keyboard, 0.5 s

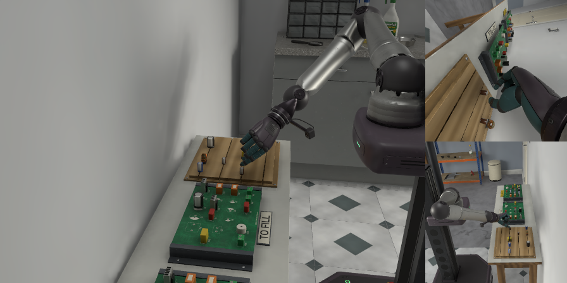R 90 540 1121, -66 74 11, -22 -5 -97, 12, tips 15 28 124, 15 65 125, 7 43 74, -10 40 66, -21 39 60. Base. Camera 586, 0 39 92, 100 1 0

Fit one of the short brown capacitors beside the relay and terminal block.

> a4 r3 k6 e25 l11 x1
